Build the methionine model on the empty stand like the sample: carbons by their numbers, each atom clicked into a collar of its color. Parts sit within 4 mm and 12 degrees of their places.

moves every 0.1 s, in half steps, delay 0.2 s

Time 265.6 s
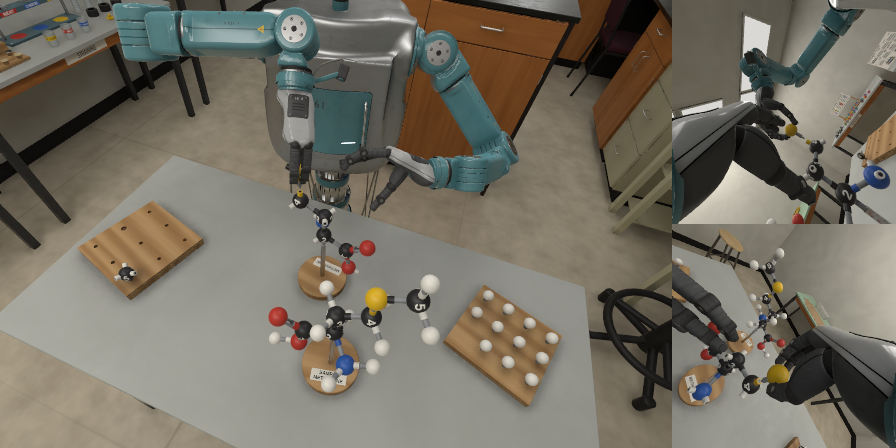C550 R491604374491599495506495400028t515525625i524568626m506568626e422564416 L522616377419550469557580482096t515512623i524395624m506395626e617637435

hold
R501502498498500503500
R504502498498500506500
R504504498498498506500e509488501
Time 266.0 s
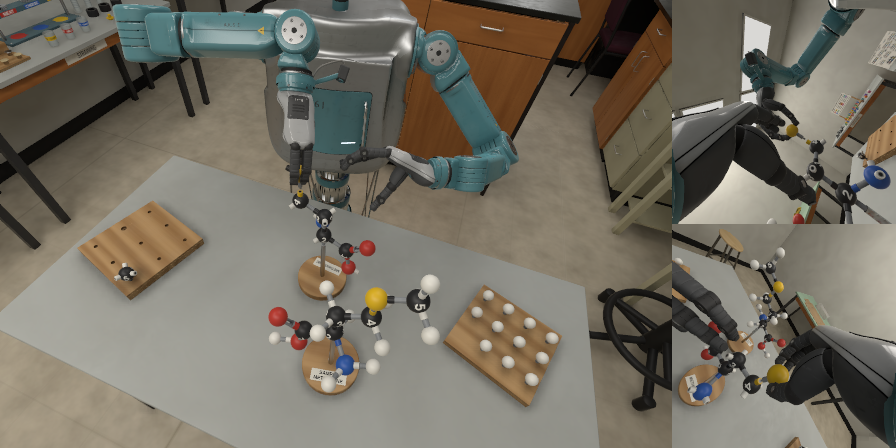C550 R491604374491599495506495400028t515525625i524568625m506568626e422564416 L522616377419550469557580482096t515512623i524395624m506395626e617637435

Re503492502
R500504500500500500500
R500504500
R500504500
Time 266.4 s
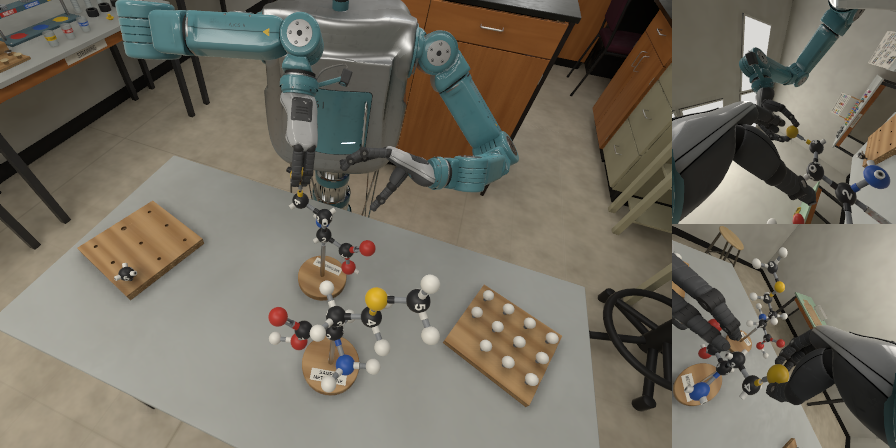C550 R492605373487599493507494400028t515525625i524568625m506568626e424563416 L522616377419550469557580482096t515512623i524395624m506395626e617637435

R500506500
R499508502
R500510500
hold
